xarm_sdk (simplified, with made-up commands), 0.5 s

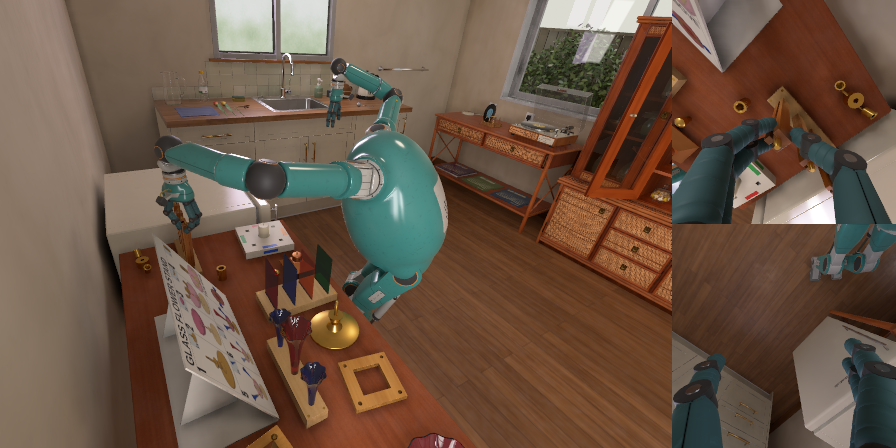R 324 -414 330, 0 0 -100, 0 100 0, 126, tips 0 -75 146, 12 74 147, -12 74 147. L 529 458 183, 0 -1 -100, 100 3 0, 14, tips 0 15 145, 12 -16 147, -12 -17 146. Base. Camera -101 1186 737, 20 -84 -51, -96 -27 8
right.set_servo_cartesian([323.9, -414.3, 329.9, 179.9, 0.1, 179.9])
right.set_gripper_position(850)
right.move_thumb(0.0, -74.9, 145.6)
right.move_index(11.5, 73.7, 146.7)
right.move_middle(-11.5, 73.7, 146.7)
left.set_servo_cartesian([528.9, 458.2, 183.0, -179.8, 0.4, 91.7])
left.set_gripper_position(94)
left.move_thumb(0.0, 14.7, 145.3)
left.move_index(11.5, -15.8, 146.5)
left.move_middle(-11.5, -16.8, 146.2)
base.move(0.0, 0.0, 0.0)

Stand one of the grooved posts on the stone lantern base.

right.set_servo_cartesian([323.8, -414.5, 329.9, 179.9, 0.2, 180.0])
right.move_index(11.5, 73.6, 146.8)
right.move_middle(-11.5, 73.6, 146.8)
left.set_servo_cartesian([512.3, 383.0, 237.5, -179.9, 0.4, 89.9])
left.set_gripper_position(0)
left.move_thumb(0.0, 2.2, 140.1)
left.move_index(11.5, -5.5, 142.8)
left.move_middle(-11.5, -7.9, 143.3)
base.move(-0.1, 0.1, 0.0)
